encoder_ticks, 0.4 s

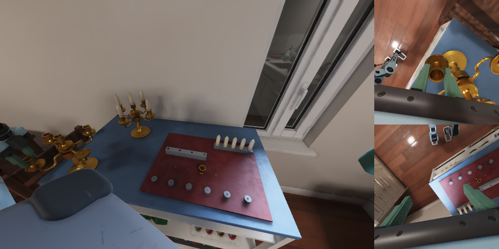R joints 139 34 -67 109 127 -115 88, 334 -147 480, 0 0 -100, 0 100 0, 110. L joints 90 129 -84 98 103 -76 -84, 123 711 198, 3 0 -100, 78 62 3, 29. Torso joints 448. Base. Head 30 36. Camera 164 44 588, 70 40 -59, 50 -87 0
3630,2436,1286,3288,3497,736,3055,110,3078,3521,1090,3166,3220,1183,1094,29,448,0,0,2048,2390,2462

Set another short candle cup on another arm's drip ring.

3633,2435,1287,3285,3498,734,3055,110,3121,3517,1084,3166,3195,1154,556,0,447,0,0,2048,2390,2462
